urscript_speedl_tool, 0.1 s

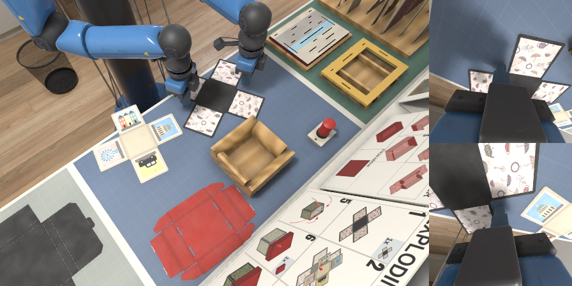R -94 669 479, 0 100 0, -39 0 -92, 0. L 91 668 550, 0 100 0, -38 0 -92, 0. Base. Camera 694, -1 89 45, 100 1 0

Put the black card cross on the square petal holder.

speedl(in_tool([-0.001, 0.001, 0.024, 0.00, 0.00, 0.00]), a=5) # right
rq_move(255) # right
speedl(in_tool([0.000, 0.000, 0.024, 0.00, 0.00, 0.00]), a=5) # left
rq_move(255) # left
set_base([0.000, 0.000, 0.00])
